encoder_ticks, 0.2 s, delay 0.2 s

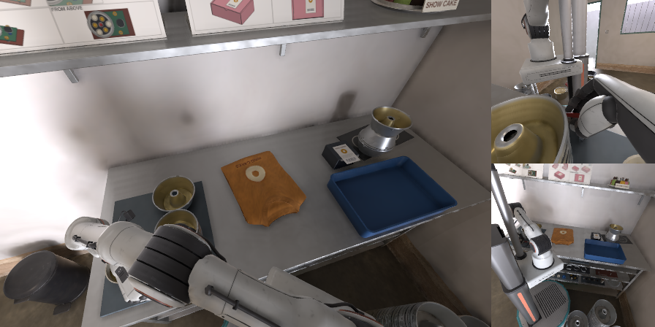R joints -95 63 64 -112 -148 114, 38 444 924, 40 -51 -76, -63 -76 17, 7, tips 21 51 176, 33 79 178, 9 79 180, -14 61 79, -31 59 72. Torso joints 584. Base. Head 26 50. Camera 8 193 1645, 58 28 -77, 44 -90 0
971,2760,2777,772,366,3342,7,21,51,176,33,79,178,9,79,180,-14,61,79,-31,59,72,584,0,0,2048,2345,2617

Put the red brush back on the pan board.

971,2791,2763,742,402,3310,0,25,68,170,30,67,173,9,74,177,-15,61,79,-30,59,73,583,0,0,2048,2345,2617
